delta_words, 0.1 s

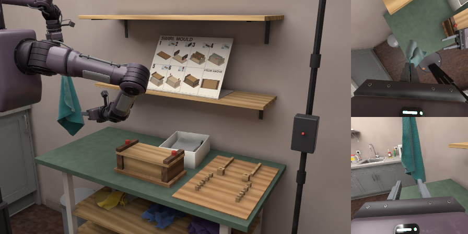R -419 456 1529, -75 16 64, 65 0 76, 43. L -573 209 1670, 6 99 11, 45 7 -89, 3. Base. Camera 1588, 0 30 95, 100 0 0

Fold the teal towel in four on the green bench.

R right 0 L right 0 tipaway 0 close 3 B500500500
